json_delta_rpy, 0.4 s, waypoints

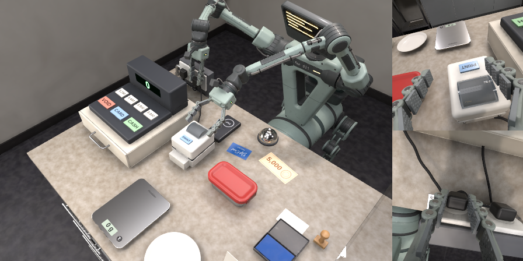R 528 -315 94, 16 1 -99, -1 -100 -1, 35. L 764 -54 150, 89 0 -45, 0 -100 0, 94. Camera 1314 529 968, -47 -51 -72, -72 70 -3

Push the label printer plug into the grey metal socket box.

{"right": {"position": {"x": -9.5, "y": 0.2, "z": -2.9}, "rotation": {"roll": -0.4, "pitch": 4.0, "yaw": 0.2}, "grip": 0.22}, "left": {"position": {"x": -3.3, "y": -0.1, "z": 3.6}, "rotation": {"roll": 0.0, "pitch": -0.3, "yaw": 0.0}}}
